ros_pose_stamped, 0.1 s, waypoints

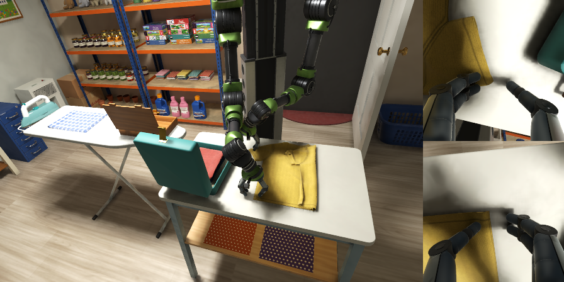R 619 -253 18, 0 -1 -100, -44 -90 1, 44, tips 0 -31 145, 12 30 147, -12 30 146. L 304 -199 17, 1 2 -100, -24 -97 -2, 44, tips 0 31 146, 12 -30 147, -12 -30 147. Base. Camera 1346 -418 846, -81 2 -58, 11 99 -12
right_pose: {position: {x: 0.6192, y: -0.2532, z: 0.0180}, orientation: {x: 0.974, y: -0.227, z: 0.000, w: 0.004}}
right_gripper: {position: 0.0436}
right_thumb: {thumb_x: 0.0000, thumb_y: -0.0306, thumb_z: 0.1453}
right_index: {index_x: 0.0115, index_y: 0.0300, index_z: 0.1468}
right_middle: {middle_x: -0.0115, middle_y: 0.0302, middle_z: 0.1465}
left_pose: {position: {x: 0.3044, y: -0.1988, z: 0.0174}, orientation: {x: -0.992, y: 0.123, z: -0.003, w: 0.009}}
left_gripper: {position: 0.0440}
left_thumb: {thumb_x: 0.0000, thumb_y: 0.0309, thumb_z: 0.1457}
left_index: {index_x: 0.0115, index_y: -0.0304, index_z: 0.1467}
left_middle: {middle_x: -0.0115, middle_y: -0.0301, middle_z: 0.1465}
base: {forward: 0.0000, left: 0.0000, turn_left: 0.000}

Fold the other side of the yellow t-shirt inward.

right_pose: {position: {x: 0.6198, y: -0.2506, z: 0.0150}, orientation: {x: 0.974, y: -0.227, z: 0.000, w: 0.002}}
right_gripper: {position: 0.0335}
right_thumb: {thumb_x: 0.0000, thumb_y: -0.0252, thumb_z: 0.1453}
right_index: {index_x: 0.0115, index_y: 0.0250, index_z: 0.1468}
right_middle: {middle_x: -0.0115, middle_y: 0.0252, middle_z: 0.1465}
left_pose: {position: {x: 0.3052, y: -0.1943, z: 0.0149}, orientation: {x: -0.991, y: 0.130, z: -0.001, w: 0.012}}
left_gripper: {position: 0.0329}
left_thumb: {thumb_x: 0.0000, thumb_y: 0.0247, thumb_z: 0.1458}
left_index: {index_x: 0.0115, index_y: -0.0244, index_z: 0.1467}
left_middle: {middle_x: -0.0115, middle_y: -0.0251, middle_z: 0.1465}
base: {forward: 0.0001, left: -0.0001, turn_left: 0.000}
